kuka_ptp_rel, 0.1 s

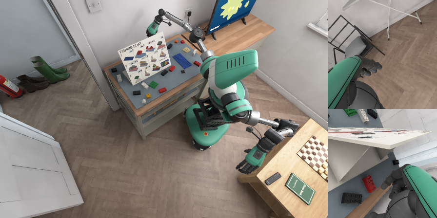R joints 3 110 23 47 135 -84 -84, 518 -647 181, 21 -21 -95, 69 73 -1, 32, tips 15 14 124, 15 79 125, 6 44 75, -10 40 66, -21 39 59. L joints 105 146 -41 130 106 -88 30, 245 500 206, 0 1 -100, -77 -64 0, 96, tips 15 12 123, 21 -106 124, 4 -106 125, -13 -107 122, -28 -104 102. Torso joints 86. Base. Camera 744 503 1054, -16 -44 -88, -97 26 4

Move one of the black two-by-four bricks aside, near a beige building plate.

R: PTP_REL {A1 -7.78, A2 0.90, A3 2.46, A4 -3.24, A5 4.82, A6 0.60, A7 -5.60}
